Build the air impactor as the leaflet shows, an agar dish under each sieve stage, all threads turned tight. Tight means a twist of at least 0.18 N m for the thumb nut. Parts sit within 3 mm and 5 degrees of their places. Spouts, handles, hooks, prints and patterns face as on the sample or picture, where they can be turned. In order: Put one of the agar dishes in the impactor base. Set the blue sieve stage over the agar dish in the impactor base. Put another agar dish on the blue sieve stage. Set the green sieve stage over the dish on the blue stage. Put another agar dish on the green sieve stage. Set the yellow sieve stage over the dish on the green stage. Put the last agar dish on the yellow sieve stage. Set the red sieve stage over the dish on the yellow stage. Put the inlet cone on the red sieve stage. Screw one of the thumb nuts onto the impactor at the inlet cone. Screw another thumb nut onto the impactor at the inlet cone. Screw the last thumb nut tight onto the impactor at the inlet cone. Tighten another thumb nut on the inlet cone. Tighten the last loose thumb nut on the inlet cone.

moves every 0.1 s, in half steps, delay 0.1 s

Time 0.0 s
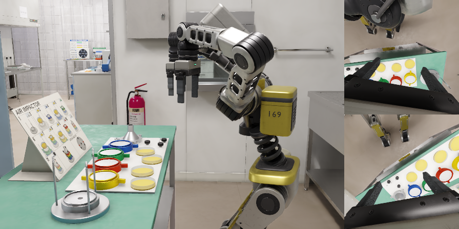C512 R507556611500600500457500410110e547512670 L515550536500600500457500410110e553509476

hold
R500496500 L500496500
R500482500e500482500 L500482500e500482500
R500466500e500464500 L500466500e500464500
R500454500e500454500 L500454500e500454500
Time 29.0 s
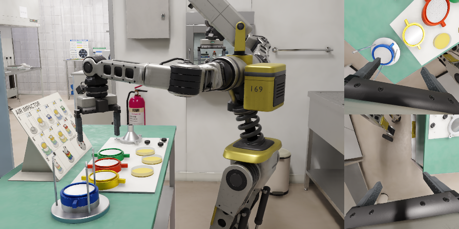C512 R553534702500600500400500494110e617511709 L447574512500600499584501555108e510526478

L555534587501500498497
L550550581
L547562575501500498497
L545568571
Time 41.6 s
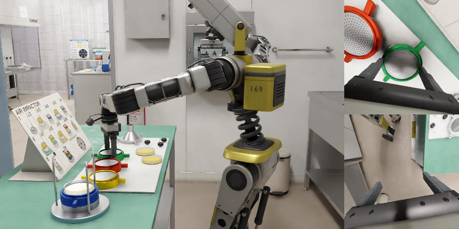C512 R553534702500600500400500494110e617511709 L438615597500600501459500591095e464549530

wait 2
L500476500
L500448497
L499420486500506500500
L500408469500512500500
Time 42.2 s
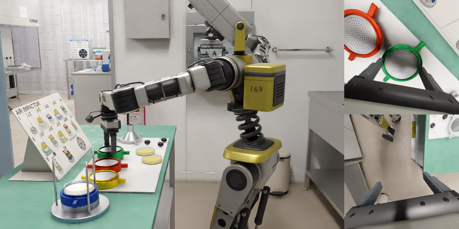C512 R553534702500600500400500494110e617511709 L438610597500600500459500591095e464547530

L496418439500524500500
L495438415500534500500
L494450404498538499500
L495450402498538499500
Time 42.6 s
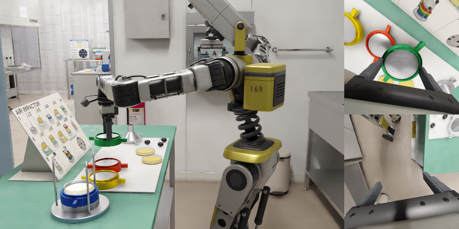C512 R553534702500600500400500494110e617511709 L437593585499600500475499597095e467540518

L494452404500538500500
L494452401501538498500
L494452401501538498500
L495452402500538500500
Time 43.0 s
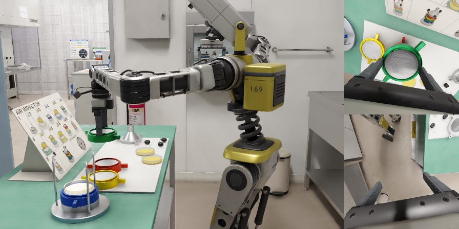C512 R553534702500600500400500494110e617511709 L436583563500600501503499600095e476535503

L494452404499538502500
L494454404498540499500
L495464400498540499500
L495474397500538500500
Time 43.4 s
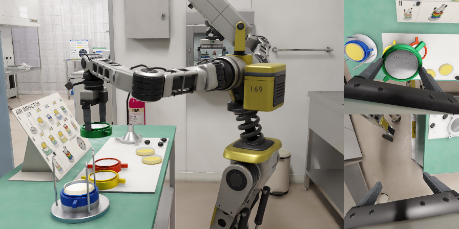C512 R553534702500600500400500494110e617511709 L435572540500600500535500594095e488531490

L493484396500538500500
L494492394500540500500
L494498391500540500500
L494500391500538500500e534498478
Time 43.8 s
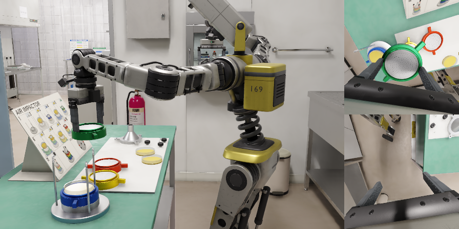C512 R553534702500600500400500494110e617511709 L434569520500600500558500582095e496529485

L493500393500538500500e526504485
L494500401500538500500
L496506421499530502500
L498510446499520502500
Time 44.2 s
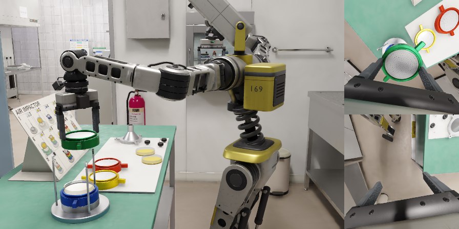C512 R553534702500600500400500494110e617511709 L433569496500600501578499562095e502529481

L499508473
hold
hold
hold
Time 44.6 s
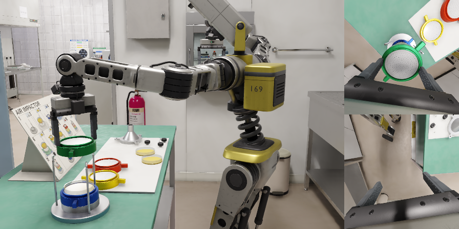C512 R553534702500600500400500494110e617511709 L433571489500600500583500555095e504528481

hold
hold
hold
L500518500
L500540500
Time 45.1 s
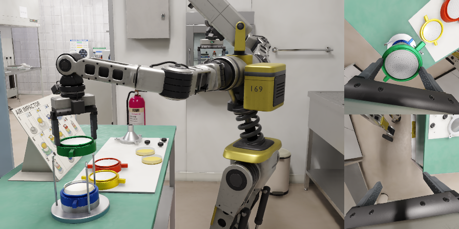C512 R553534702500600500400500494110e617511709 L433571489500600500583500555095e504528481

L502564501
L500578500
L500582500
L500576500
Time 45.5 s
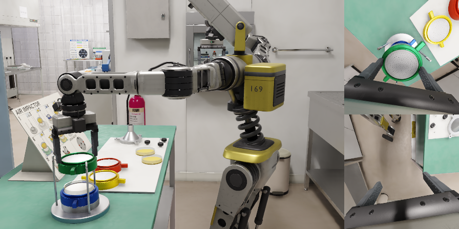C512 R553534702500600500400500494110e617511709 L433586489500600500583500555095e504528480

L502556501
L500534500
L500522500
L500518500
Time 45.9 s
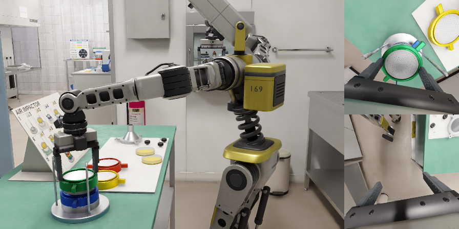C512 R553534702500600500400500494110e617511709 L433597489500600500583500555095e503528481

L500518500
L500516500
hold
L502502501
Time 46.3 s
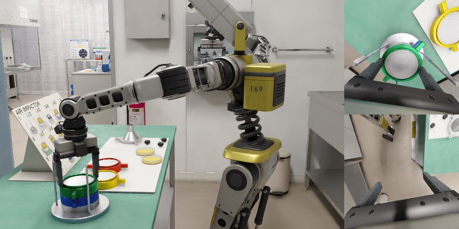C512 R553534702500600500400500494110e617511709 L433601490500600500583500555095e502528481

hold
hold
L501500498500500500513
hold
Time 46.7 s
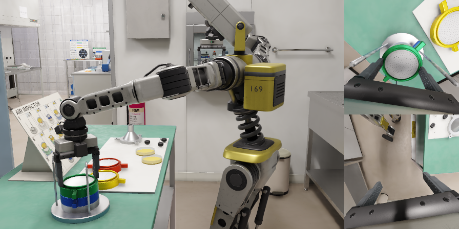C512 R553534702500600500400500494110e617511709 L433601490500600500583500555095e502528481

hold
hold
L499496502
L499478502
L500454500e507504495
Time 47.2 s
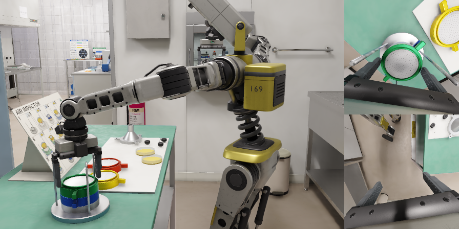C512 R553534702500600500400500494110e617511709 L433601489500600500583500555108e502528481

L500426500e509504495
L500406503
L507402511
L514412524
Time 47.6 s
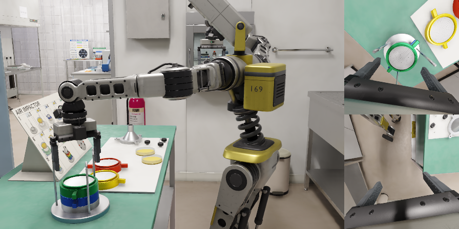C512 R553534702500600500400500494110e617511709 L433586490499600500583500555108e504528480

L525446555
L539480582
L547500594e509506495
L549506595
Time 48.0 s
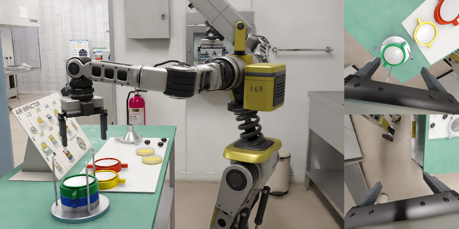C512 R553534702500600500400500494110e617511709 L438574501499600500583501555108e507527479

L546510595501502498500
L546512595
L547520594
L547528591
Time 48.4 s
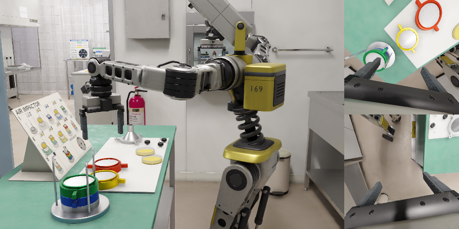C512 R553534702500600500400500494110e617511709 L449576524500600500584501555108e506528480

L545536590
L542542587500500500496
L542546587
L543548585
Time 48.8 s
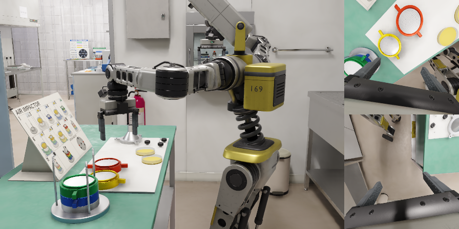C512 R553534702500600500400500494110e617511709 L457583540500600500584501555105e500529482

L542546584
L542546584501500498497
L542546584
L542546584
